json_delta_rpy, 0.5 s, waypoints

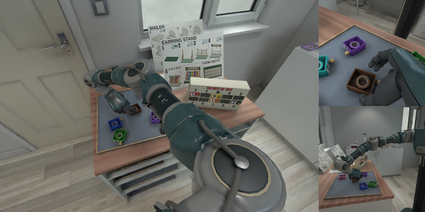R 534 -342 869, -16 -47 -87, -95 32 0, 59, tips 15 10 124, 24 84 125, 6 84 125, -10 40 66, -21 39 59. Base. Head -50 48. Camera 105 -64 1421, 43 -51 -74, -77 -64 0

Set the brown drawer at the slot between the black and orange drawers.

{"arm": {"position": {"x": 0.3, "y": 0.0, "z": -19.2}, "rotation": {"roll": -0.1, "pitch": -0.2, "yaw": -0.1}, "grip": 0.45, "thumb": {"thumb_x": 0.1, "thumb_y": 8.7, "thumb_z": 0.1}, "index": {"index_x": 0.0, "index_y": -7.2, "index_z": 0.0}, "middle": {"middle_x": 0.0, "middle_y": -7.2, "middle_z": 0.1}, "ring": {"ring_x": -0.1, "ring_y": 0.0, "ring_z": -0.8}, "little": {"little_x": 0.0, "little_y": -0.8, "little_z": 0.1}}, "base": {"forward": 0.1, "left": -0.1, "turn_left": 0.0}}
